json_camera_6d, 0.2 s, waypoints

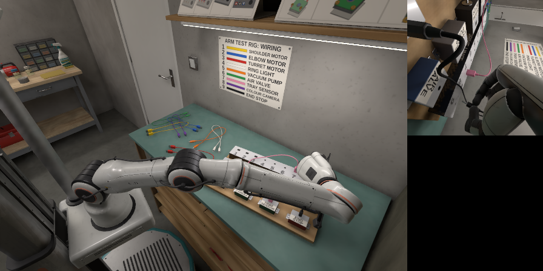R 473 146 804, 75 5 66, -55 -51 67, 0, tips 27 53 154, 26 80 158, 9 65 87, -15 62 78, -32 60 71. Base. Camera 731, -7 -80 -60
{"arm": {"position": [0.473, 0.146, 0.804], "rotation": [-0.370, 0.859, 0.355, -0.545, -0.509, 0.666], "gripper": 0.000, "thumb": [0.027, 0.053, 0.154], "index": [0.026, 0.080, 0.158], "middle": [0.009, 0.065, 0.087], "ring": [-0.015, 0.062, 0.078], "little": [-0.032, 0.060, 0.071]}, "base": [0.000, 0.000, 0.000]}

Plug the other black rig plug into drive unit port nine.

{"arm": {"position": [0.472, 0.147, 0.804], "rotation": [-0.370, 0.860, 0.353, -0.545, -0.508, 0.667], "gripper": 0.000, "thumb": [0.029, 0.062, 0.149], "index": [0.027, 0.071, 0.152], "middle": [0.009, 0.064, 0.088], "ring": [-0.015, 0.062, 0.079], "little": [-0.031, 0.060, 0.072]}, "base": [0.000, 0.000, 0.000]}
